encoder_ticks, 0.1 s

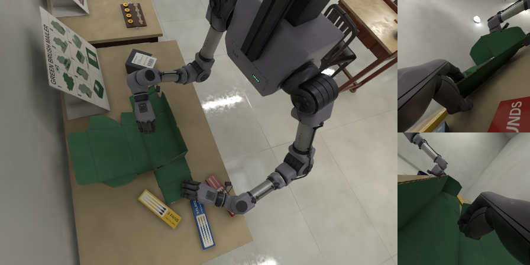R joints 3 -1 114 57 -90 -59, 438 -79 867, 12 41 -91, 25 87 42, 0, tips 13 42 122, 21 50 125, 5 51 126, -11 51 122, -29 52 109. L joints -12 31 95 125 -48 -99, 430 216 816, 50 -61 -62, -38 48 -79, 39, tips 15 -20 124, 23 -74 126, 5 -74 125, -13 -75 121, -34 -75 109. Torso joints 454. Base. Camera 585 268 1718, -35 -24 -91, -82 55 17
2085,2040,3340,2700,1028,1374,0,13,42,122,21,50,125,5,51,126,-11,51,122,-29,52,109,1914,2397,3134,3472,1497,923,39,15,-20,124,23,-74,126,5,-74,125,-13,-75,121,-34,-75,109,454,0,0,2048

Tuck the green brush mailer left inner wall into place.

2072,2032,3301,2698,1042,1321,0,14,42,121,21,51,126,5,50,125,-12,51,122,-29,52,109,1913,2396,3134,3472,1497,923,39,15,-20,124,23,-74,126,5,-73,125,-13,-75,121,-34,-75,109,454,0,0,2048
